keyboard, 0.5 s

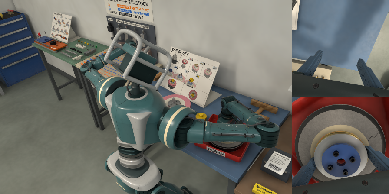R 312 966 958, -1 100 1, -76 0 -65, 110. L -167 796 1408, 1 100 -1, -70 0 -72, 79. Base. Camera 1007, -7 57 82, 99 13 0

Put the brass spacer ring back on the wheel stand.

R> r3 s1 x12
